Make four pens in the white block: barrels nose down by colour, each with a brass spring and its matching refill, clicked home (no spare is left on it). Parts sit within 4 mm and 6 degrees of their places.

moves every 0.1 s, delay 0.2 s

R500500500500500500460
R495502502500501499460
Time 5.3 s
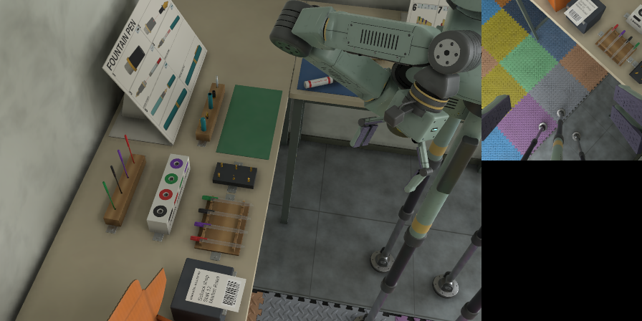C551 R564685399467591476444502583120e527663475

R487504504501503497460
R474508508501506495460
R462512513502510492460e487524521
R454516516502512490460e488526527
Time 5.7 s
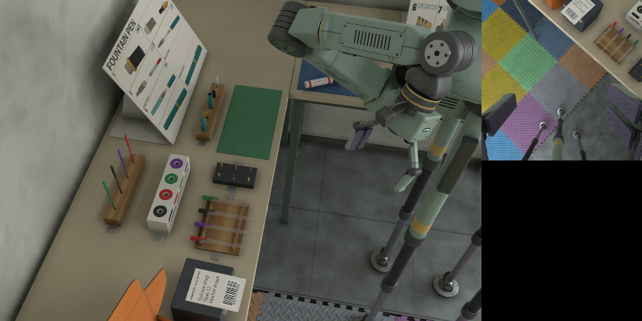C551 R561686401469593478446503584106e526665476

R452517515502512490460e497516535
R452518515502512491460
R454519516502512491460
R455523515502512491461e503510526
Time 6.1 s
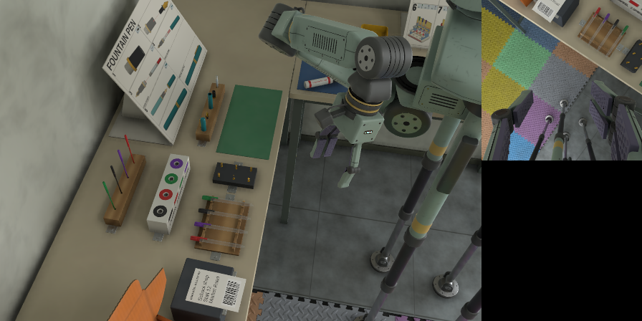C551 R541693407480597485462506592070e522674488

R455525515502512491500e504509524
R458527514502511491500e500514517
R459530513502511491500e501510514
R459533513502511492500e503506513
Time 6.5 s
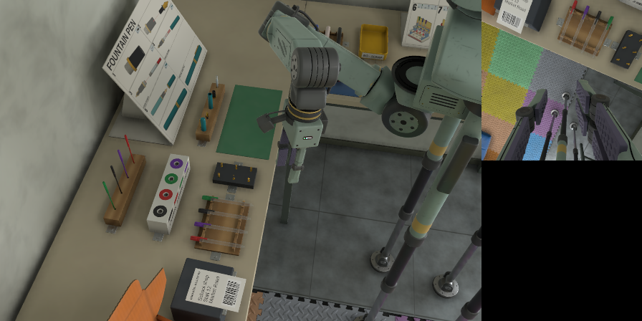C551 R521703413492599491480508598034e522680499

R462534513502510493500
R464536512502510493500
R466539510502510493500
R469541509502509493500e496513502
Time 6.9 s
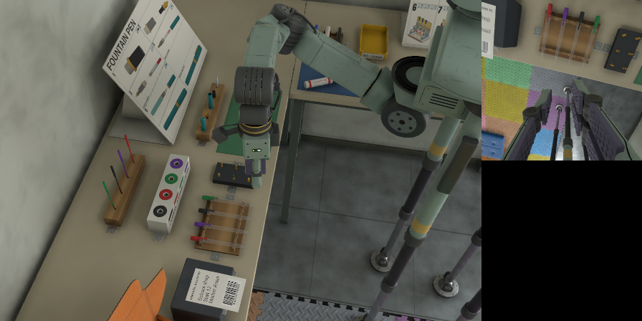C551 R504717418504600495497506600026e521685504

R470542509501509493500e497509501
R472542509501508494500
R476542508501507495500
R482534505501506496500
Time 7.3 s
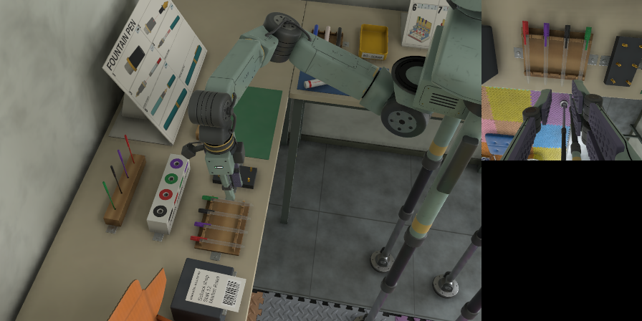C551 R490735422515599496511503599026e519692505

R489522503501504498500
R495512502
hold
R499500500
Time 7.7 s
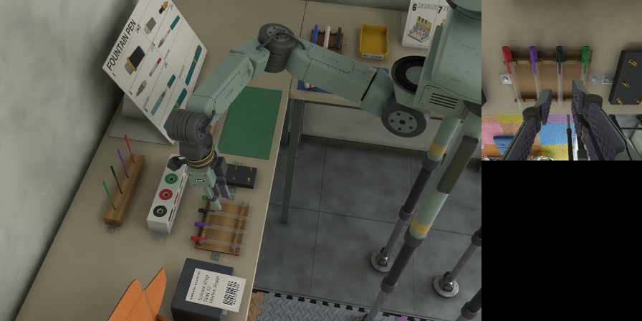C551 R483748424521598496518500598026e517699504

hold
hold
hold
R502507499
R503514498
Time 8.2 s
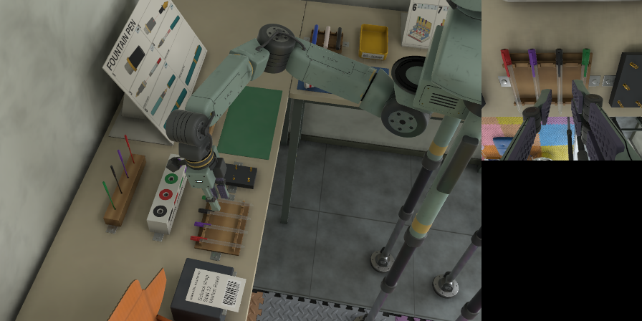C551 R483749424520598496518500598026e517699504

R504522497
R503525497500499500500
R502521498
R501516499
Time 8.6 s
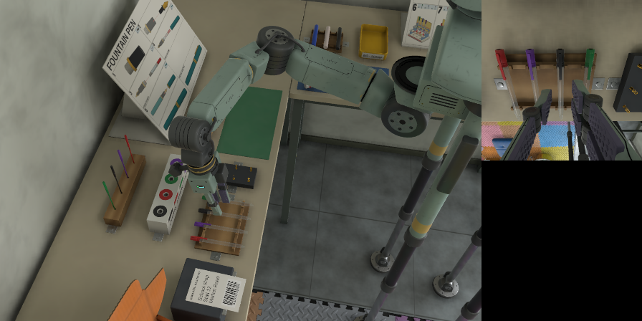C551 R484754424520598496518500598026e516702504

R501508500
hold
hold
R500500500500500500474
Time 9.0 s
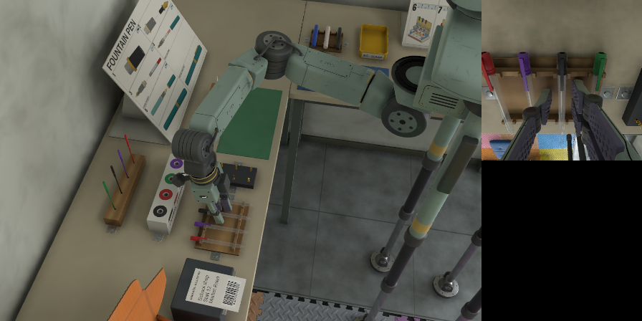C551 R485761423520598497517500598026e516705504

hold
hold
hold
hold
hold
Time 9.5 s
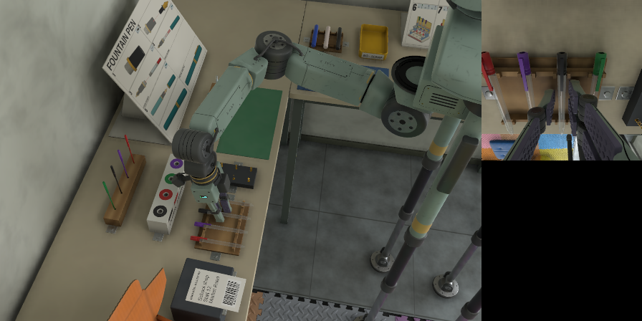C551 R485761423520598496517500598014e516705505

hold
hold
hold
hold
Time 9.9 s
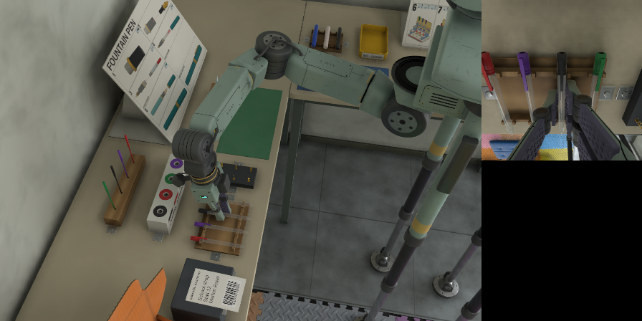C551 R485761423520598496517500598008e516705505

R499491500500500502500
R498481500500500505500
R496473499502500510500
R492472498503500514500
R490475497503499517500
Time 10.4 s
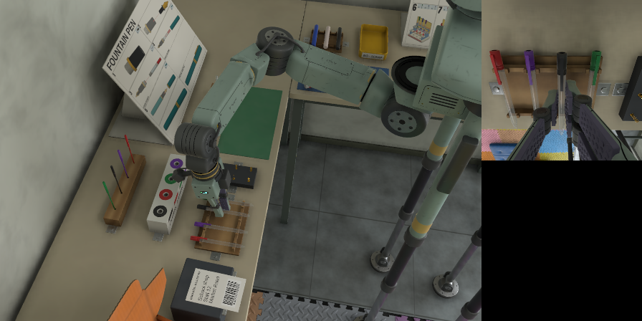C551 R484756423515599497517501598008e517702505

R488479497503499518500
R488483497503500518500
R488485497503500518500
R488486497503499518500e505487500
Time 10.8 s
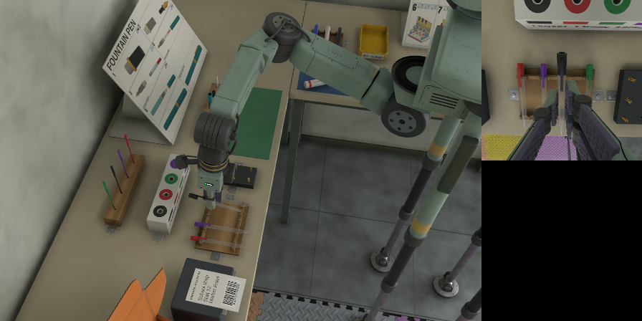C551 R480746422490599501516501599008e519692505

R487487498503499518500e502496500
R486488498503500518500e500501501
R486489498503500518500e500498499
R486489498503499519500e501495498
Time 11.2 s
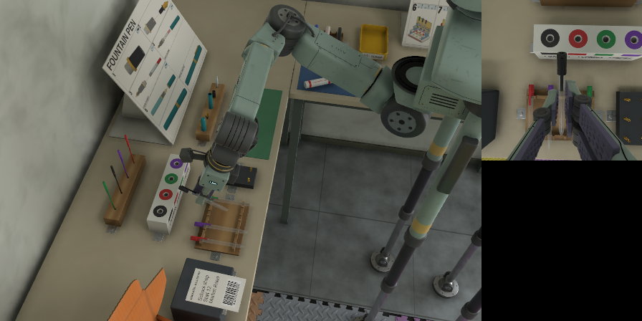C551 R474740421464593505515501599008e521687505

R486490498503499519500e500499498
R486492498503500518500e497506498
R485493499503500518500e497504497
R485494499503500518500
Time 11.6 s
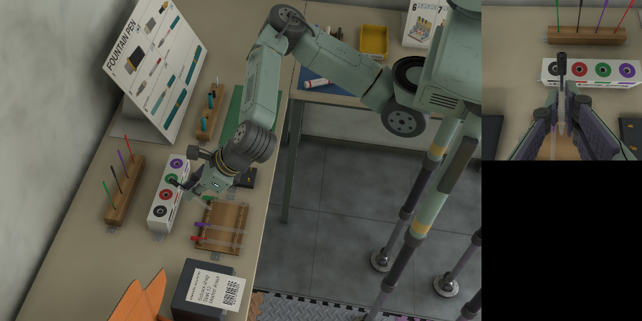C551 R468735420439579508514501599008e521686504

R485494499503499518500
R485496499503499518500
R484497500503500518500
R485499500503500518500
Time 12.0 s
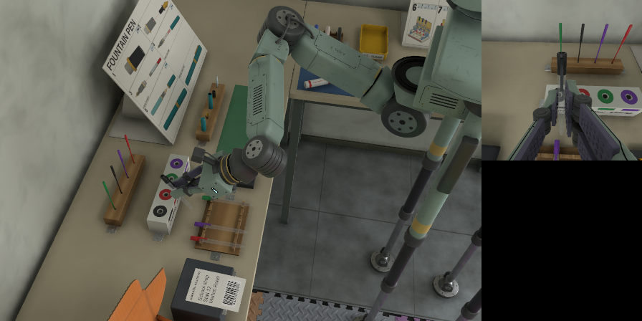C551 R462732419421560510513501599008e520686502

R485500500503499518500
R485502500503499517500
R488503500502500515500
R491503500502500512500
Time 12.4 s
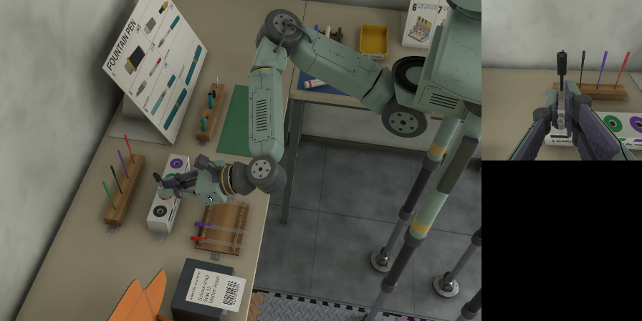C551 R455732419408536512513500599008e519686499

R495503501501499508500
hold
R500501500500500501500
R500500500
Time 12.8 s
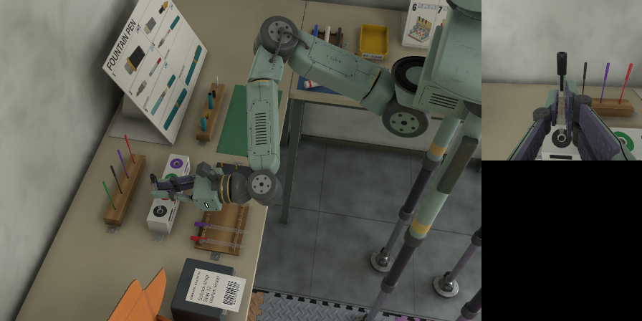C551 R451733419403521511512500599008e517688496

hold
hold
R500500500
R500503500
R499508500500500499500
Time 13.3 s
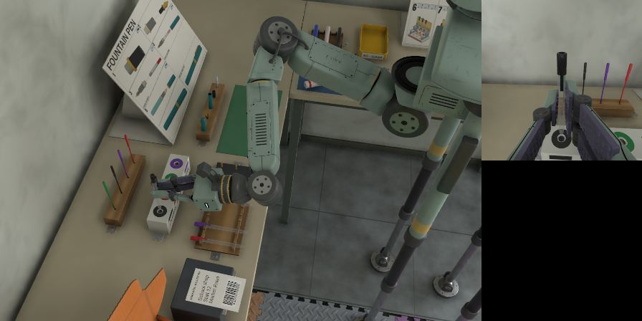C551 R451733419403521512512500599008e517689496

R499513500e498504497
R500516500
R500519500
R500523500
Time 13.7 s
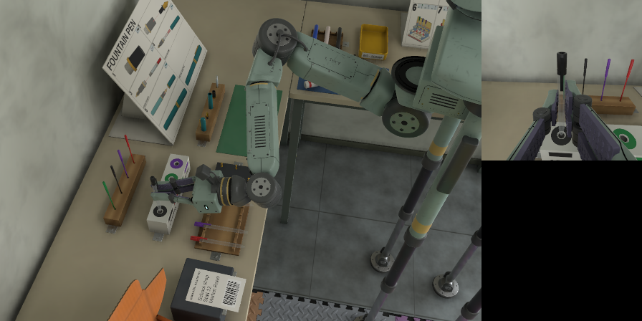C551 R451737419403522512512500599008e517690496

R500523500
R500517500
R500510500
hold
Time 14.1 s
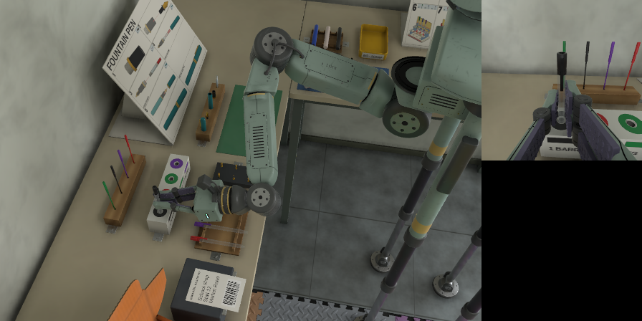C551 R451746419403522512512500599008e515695494

hold
R500500500500500500518
hold
hold
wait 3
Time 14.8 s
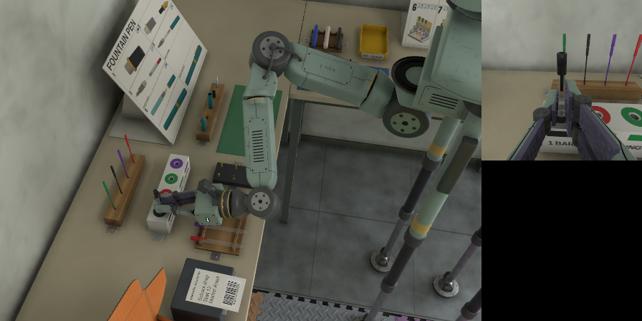C551 R451748419403522512512500599008e514697494

hold
hold
R501500500
R509498499500500499500
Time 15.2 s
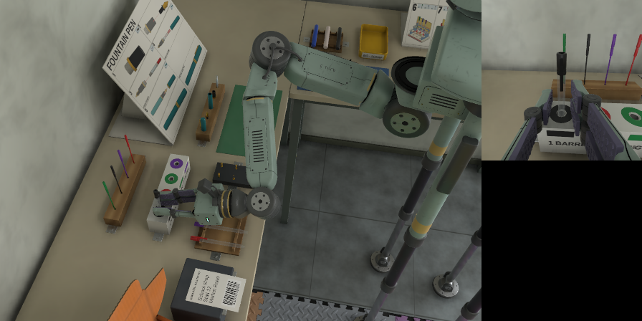C551 R451748419403522512512500599026e514697494

R518497497500500498500e501494498
R525496494499500493500e502491499
R527498492498501487500
R520500493497501483500
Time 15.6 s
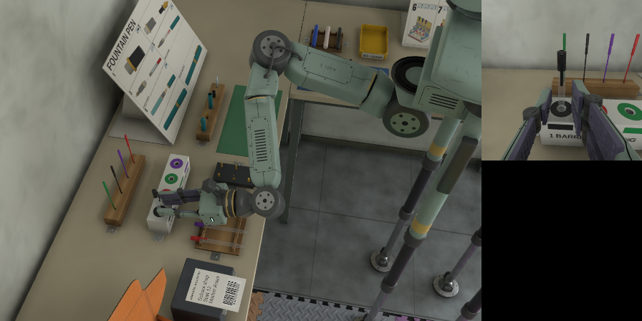C551 R455748419403523512512500599026e514696494

R511503494497501482500
R507504494497501481500
R507504494497500481500
R507503494497500481500
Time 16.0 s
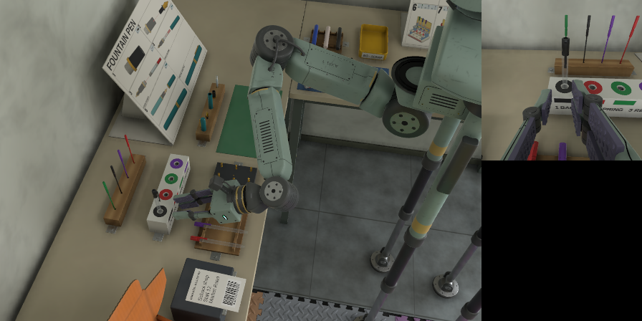C551 R464747416411545511513501599026e515694495

R507502494497501482500
R507503494497501482500
R507503494496500481500
R507503494496500482500
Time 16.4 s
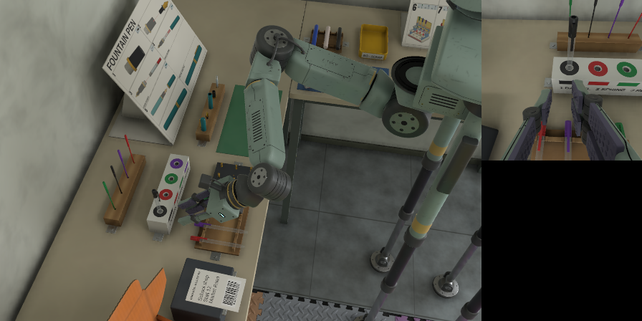C551 R467749413427568510514501599026e515696497

R507503494497501482500
R508503494497501482500
R508502494497500482500
R508502494497500482500
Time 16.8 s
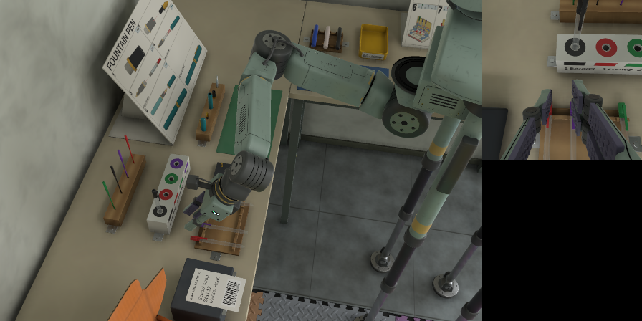C551 R470750411449585507515501599026e514699496

R507502494497500482500
R507502494497500482500
R508503494497501481500
R508502494497501482500
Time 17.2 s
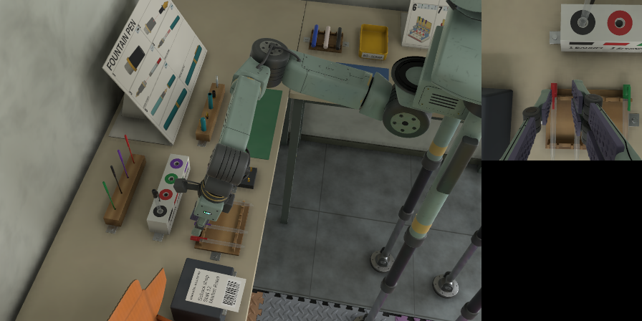C551 R474751408474596503516501599026e513703493

R508502494497501482500
R508502494497500482500e497503488
R507502495497500484500e498498490
R505501497498500489500e499497493
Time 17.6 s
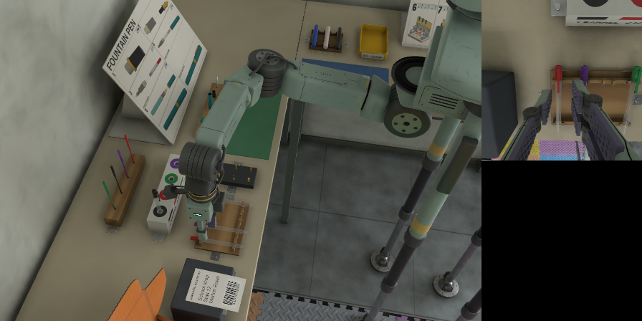C551 R477752405501600499517501598026e511707488

R503501498499500493500e499500494
R501500499499500496500
hold
hold
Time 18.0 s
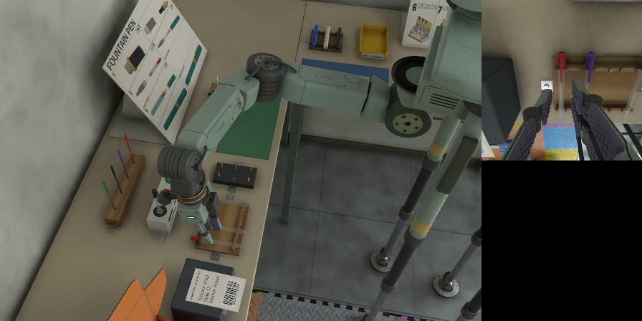C551 R480752404519598496517500599026e510706485

R503509499
R505518499
R504521500
R502518500
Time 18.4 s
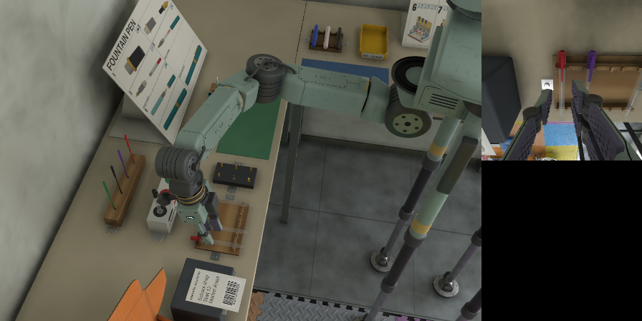C551 R480754404521598496517501599026e510707485

R500510500
hold
hold
R500500500500500500474
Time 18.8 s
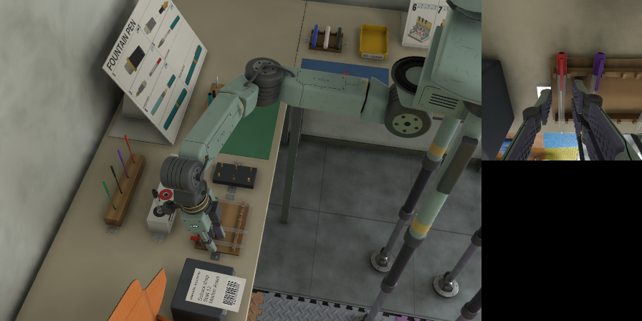C551 R481761404521598496517501598026e510711486

hold
hold
hold
hold
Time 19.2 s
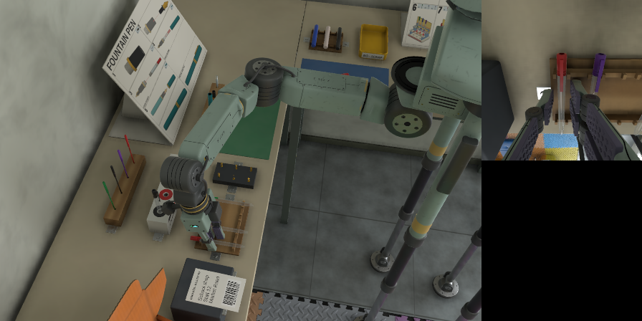C551 R481761404521598496517501598018e510711486

hold
hold
hold
hold
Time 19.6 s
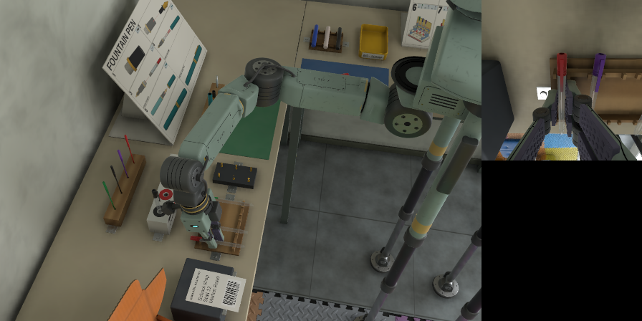C551 R481761404521598496517501598008e510711486

hold
R500492500501500502500
R499482501501500505500
R497473505502500511500
R495470510503500515500
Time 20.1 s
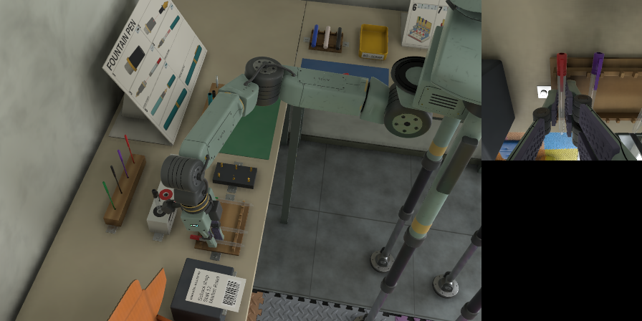C551 R481759404519598496517500598008e510710486

R493474513504500517500
R492480515504500517500
R492483515504500518500e508484517
R492484515503500518500e508485516
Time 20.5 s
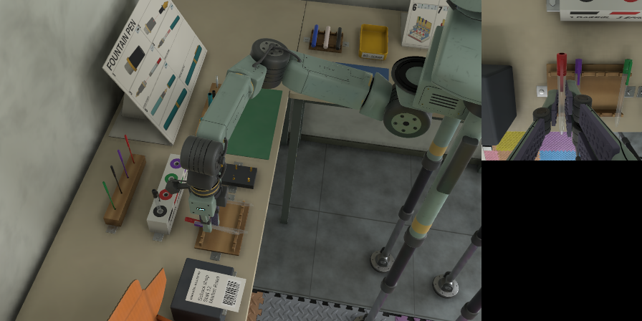C551 R479748408496600501517500599008e513700490

R491486514503500517500
R490487514504500517500
R490488514504500518500
R489488514503500518500
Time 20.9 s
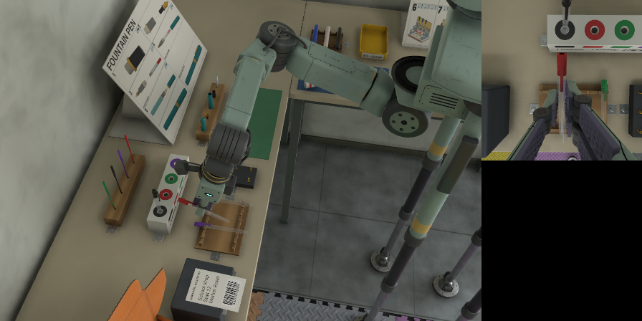C551 R475741414470595505517500599008e516693497

R489489513503500518500
R489491513504501518500
R488492512504501518500e504499508
R488493512504500518500e501508509
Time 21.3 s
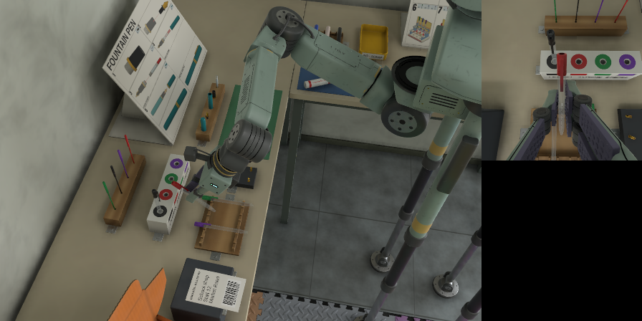C551 R470736420446583509517500599008e520686503

R487494512503500518500e501507508
R487494511503500518500
R487495511504500518500
R487497510504500517500
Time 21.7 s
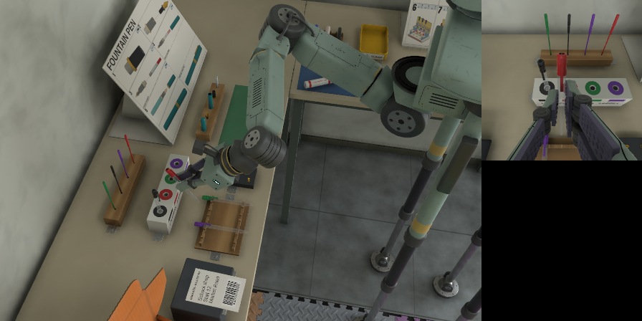C551 R464733425425565513518500598008e521687506

R486499510503500517500
R486500509503500518500
R487502507504500518500
R488504505503500516500
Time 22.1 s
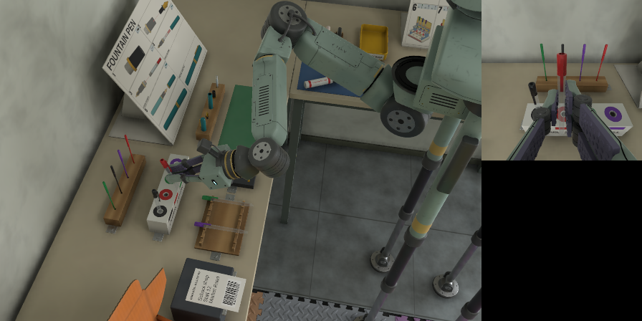C551 R458732430411543516518500598008e523686508

R492503502502500511500
R496502501501500507500
R498501501
hold
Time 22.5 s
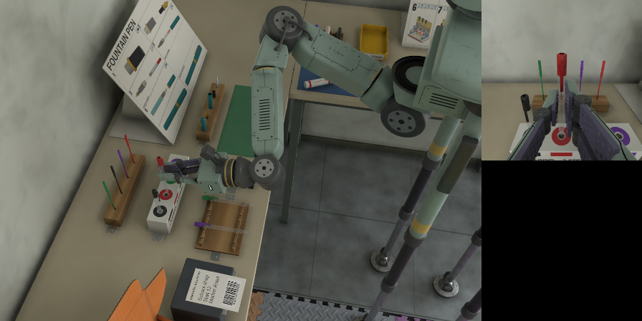C551 R454733431404523517517500598008e521688506

R500501500
hold
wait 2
R499505500
R499511500
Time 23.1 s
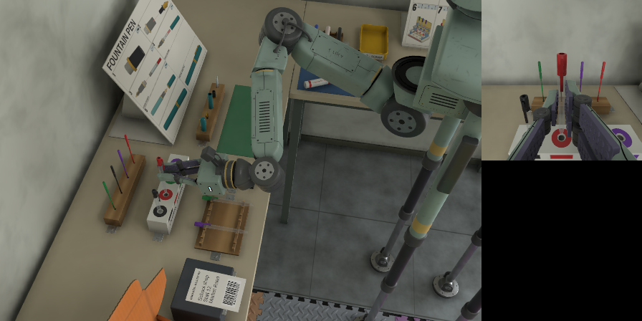C551 R454733431404522517517500598008e520689505

R499515500
R500516500e497505497
R500521500
R500524500
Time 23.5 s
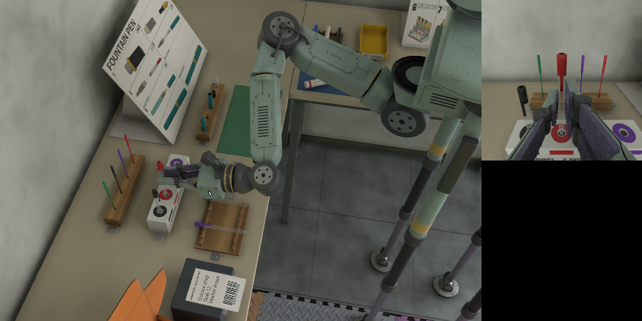C551 R453738431404522517517500598008e519691505

R500521500
R501513500
R501506500
R500502500
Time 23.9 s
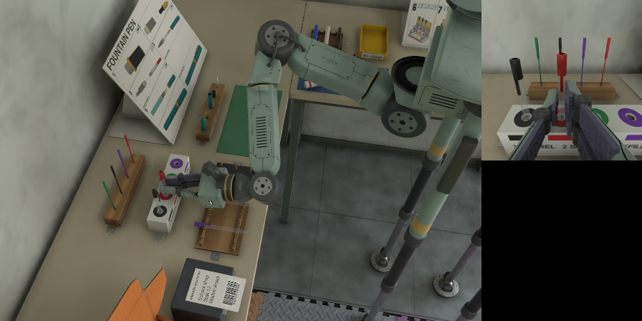C551 R453747431404522517518500598008e517696503

hold
hold
R500500500501500500518
hold
hold
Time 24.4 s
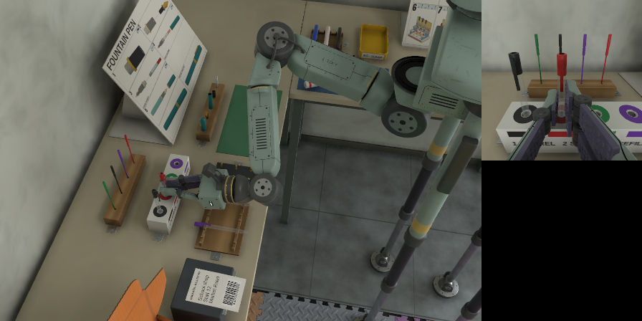C551 R453748431404522517518500598008e517697503

hold
hold
hold
R502500500
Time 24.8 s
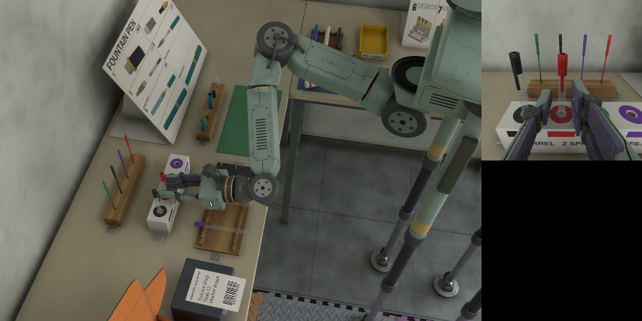C551 R453748431404522517518500598026e517697503

R509498498500500499500
R517497497499500498500
R525497497498500493500
R528498497497500487500e505493507
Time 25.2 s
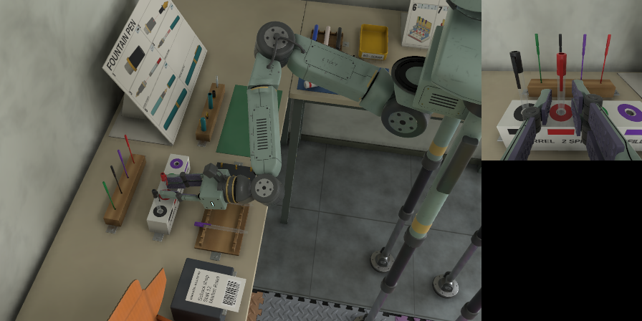C551 R455748431404522517517500598026e517696503

R521499498497500484500
R513502500497500482500
R509504501496500481500
R508504502496501482500
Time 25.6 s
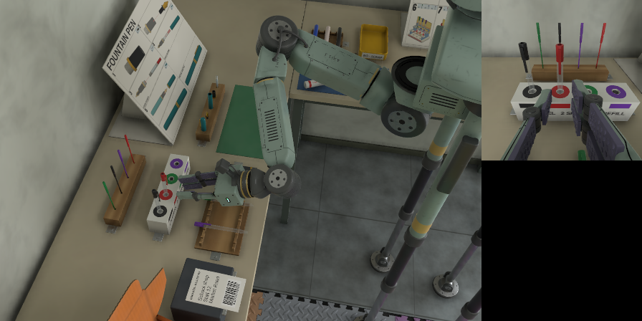C551 R465747430409538516517500599026e519694506

R508503502497500482500
R508503502497500481500
R508503502496500481500
R509503501496500482500
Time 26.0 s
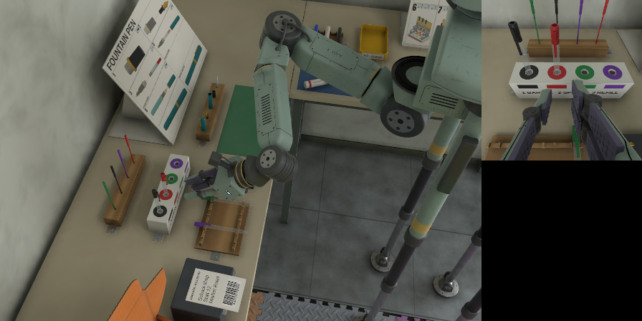C551 R469748431423562514517500598026e521695511

R509503501496500482500
R509503501496500482500
R509503502497500482500
R509503502497500481500
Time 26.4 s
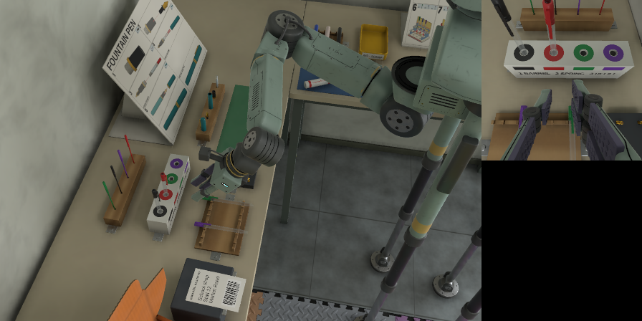C551 R473750431443582510517500598026e522697515

R508503501496500481500
R508503501496500482500
R509502502497500482500
R510502501497500482500
